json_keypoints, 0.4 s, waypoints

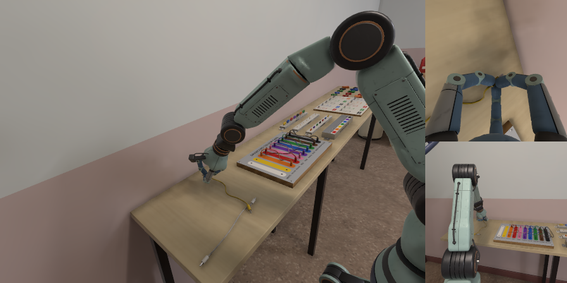R 568 148 43, 52 7 -85, 54 -80 26, 4, tips 0 -11 133, 6 4 130, -10 6 133. Base. Camera 53 584 495, 66 -62 -42, -72 -69 -9
{"arm": {"points": [505.6, 139.4, 144.7, 561.8, 157.9, 39.7, 574.7, 138.9, 46.0], "thumb": [0.0, -10.8, 132.9], "index": [6.1, 3.9, 130.1], "middle": [-10.0, 6.1, 133.1]}, "base": [0.0, 0.0, 0.000]}

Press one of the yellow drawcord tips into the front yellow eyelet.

{"arm": {"points": [449.3, 144.0, 219.4, 494.9, 160.2, 109.1, 506.3, 144.3, 113.3], "thumb": [0.0, -3.7, 127.9], "index": [5.4, 3.4, 131.2], "middle": [-2.0, -1.9, 126.1]}, "base": [-0.1, 0.1, 0.000]}
